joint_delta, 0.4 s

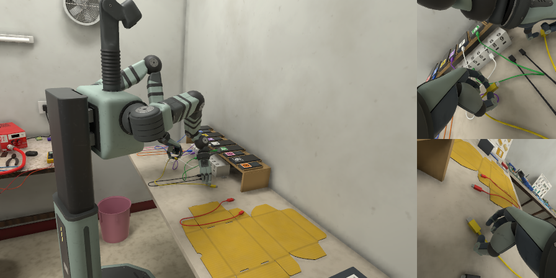R joints 102 -18 24 75 63 -43 120, 444 -147 16, 12 -10 -99, -61 -79 1, 15, tips 14 20 91, 14 59 92, 5 36 63, -8 34 55. L joints 124 -4 28 132 27 42 22, 401 67 73, -2 -13 -99, -100 8 1, 2, tips 16 -28 90, 19 -48 92, 5 -38 53, -9 -36 47. Torso joints 751. Base. Camera -372 -959 647, 66 68 -33, 73 -68 8

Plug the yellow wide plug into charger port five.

R463496474442502477502499t500501500i500500500m500500500r500500499 L500500500501500501501498t502490495i499510493m500500500r500500500 B500500500
